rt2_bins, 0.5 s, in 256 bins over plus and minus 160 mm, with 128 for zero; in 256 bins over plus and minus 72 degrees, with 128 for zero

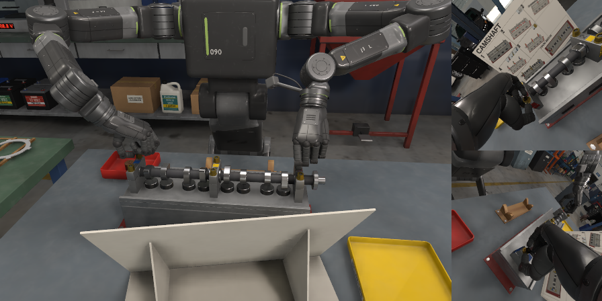R 420 -187 161, 0 0 -100, -38 93 0, 9, tips 18 30 106, 18 64 108, 6 44 74, -10 40 66, -21 39 59. L 415 206 161, -1 0 -100, -99 14 1, 10, tips 18 -29 106, 18 -65 108, 6 -44 74, -10 -40 66, -22 -39 59. Base. Camera 1079 128 582, -86 -13 -50, -13 99 -2

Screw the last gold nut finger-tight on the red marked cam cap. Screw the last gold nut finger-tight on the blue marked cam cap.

0 126 128 128 128 127 234 232 128 128 128 128 128 128 128 128 128 128 128 128 128 128 128 127 128 128 128 128 234 229 128 128 128 128 128 128 128 128 128 128 128 128 128 128 128 128 128 128
